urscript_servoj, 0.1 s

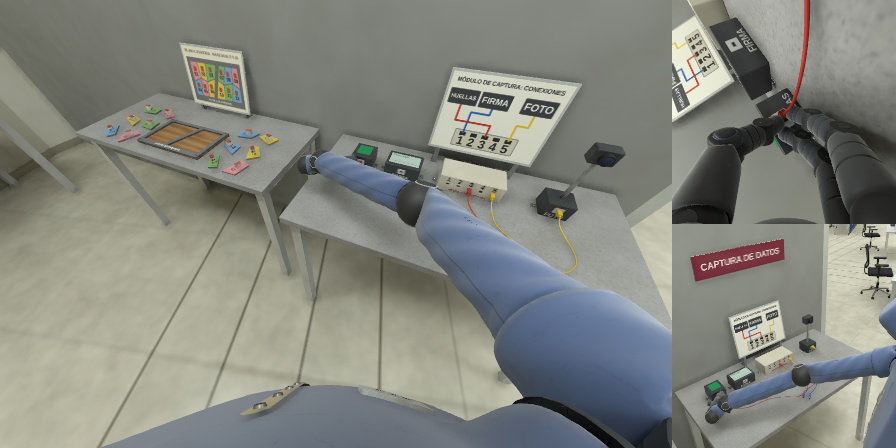R joints 64 -1 -81 47 -22 -97 -24, 1077 -37 53, 56 -75 -36, 21 54 -82, 0, tips 0 -11 177, 15 12 179, -15 3 177. Torso joints 789. Base. Camera 136 2 740, 64 3 -77, 5 -100 0
servoj([1.1239, -0.0116, -1.4123, 0.8127, -0.3911, -1.6880, -0.4179])
rq_move(255)
set_thumb([0.000, -0.011, 0.177])
set_index([0.015, 0.012, 0.179])
set_middle([-0.015, 0.003, 0.177])
set_torso([0.789])
set_base([0.000, 0.000, 0.0000])

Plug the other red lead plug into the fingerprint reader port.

servoj([1.1290, -0.0124, -1.4163, 0.7973, -0.3899, -1.6723, -0.4196])
set_thumb([0.000, -0.005, 0.175])
set_index([0.015, 0.004, 0.177])
set_middle([-0.015, 0.002, 0.177])
set_base([0.000, 0.000, 0.0005])
